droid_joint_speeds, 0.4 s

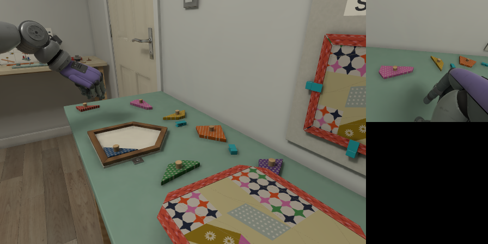R joints -37 87 19 -20 -49 70, 574 367 87, 8 41 -91, 96 -28 -4, 10, tips 15 27 122, 15 68 123, 6 36 87, -8 32 78, -18 32 70. Torso joints 596. Base. Camera 619 -396 299, 29 87 -40, 95 -32 0

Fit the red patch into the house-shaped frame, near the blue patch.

[-0.05, 0.00, 0.042, 0.59, 0.14, -0.92, 0.89, 0.000, 0.000, 0.000, 0.000, 0.000, 0.000, 0.000, 0.000, 0.000, 0.000, 0.000, 0.000, 0.000, 0.000, 0.000, 0.000, 0.000, 0.000, 0.000]
